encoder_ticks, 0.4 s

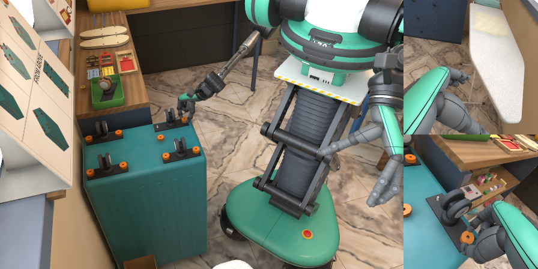R joints -47 16 13 125 -20 -71 112, 197 -437 733, 26 -3 -97, -10 -99 1, 10, tips 14 27 124, 15 61 125, 7 44 71, -10 40 63, -21 39 57. L joints 70 65 -57 135 -136 97 -34, 483 211 1109, 59 -40 -70, -36 -91 21, 96, tips 15 12 123, 21 -106 124, 4 -106 125, -13 -107 122, -28 -104 102. Torso joints 299. Base. Camera 944 232 1568, -58 -45 -68, -60 80 -2
1514,2233,2197,3472,1818,1245,3324,10,14,27,124,15,61,125,7,44,71,-10,40,63,-21,39,57,2846,2793,1396,3587,499,3147,1657,96,15,12,123,21,-106,124,4,-106,125,-13,-107,122,-28,-104,102,299,0,0,2048

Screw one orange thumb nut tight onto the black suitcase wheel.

1806,2152,2196,3335,1807,791,3653,0,17,43,120,18,47,121,7,44,67,-10,41,60,-21,40,53,2846,2794,1397,3586,500,3146,1656,96,15,12,123,21,-106,124,4,-106,125,-13,-107,122,-28,-104,102,298,0,0,2048
